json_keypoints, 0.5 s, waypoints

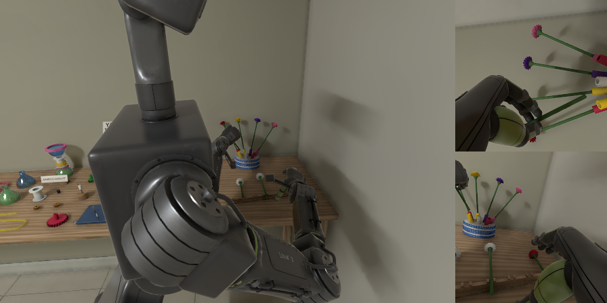R 405 316 116, -11 65 -75, 56 66 49, 96, tips 15 -12 123, 21 106 124, 4 106 125, -13 107 122, -28 104 102. L 284 677 192, 2 93 -36, -85 -17 -49, 3, tips 15 -37 125, 24 -56 126, 7 -55 126, -10 -41 63, -21 -39 57. Base. Camera 63 -461 637, 16 90 -41, 98 -19 -4
{"right": {"points": [418.5, 238.1, 206.2, 372.4, 277.6, 87.5, 437.6, 354.7, 144.6], "thumb": [15.0, -12.0, 123.1], "index": [21.1, 105.7, 124.2], "middle": [4.0, 106.3, 125.3], "ring": [-12.5, 106.7, 121.6], "little": [-28.1, 104.4, 102.2]}, "left": {"points": [280.9, 564.5, 234.9, 273.6, 674.7, 186.5, 293.5, 678.6, 197.9], "thumb": [15.2, -37.2, 124.8], "index": [24.0, -56.0, 125.8], "middle": [6.8, -54.9, 126.1], "ring": [-9.6, -40.8, 63.2], "little": [-21.5, -39.4, 57.0]}, "base": [0.0, 0.0, 0.000]}

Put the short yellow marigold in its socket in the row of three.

{"right": {"points": [418.3, 238.1, 206.0, 372.2, 277.6, 87.3, 437.4, 354.7, 144.4]}, "left": {"points": [304.9, 587.7, 216.7, 277.7, 697.9, 176.7, 294.5, 703.6, 185.8], "thumb": [15.5, -41.2, 123.8], "index": [23.7, -54.9, 125.5], "middle": [6.5, -52.5, 125.1], "ring": [-9.6, -40.4, 63.5], "little": [-21.3, -39.3, 57.5]}, "base": [-0.2, -0.1, 0.000]}
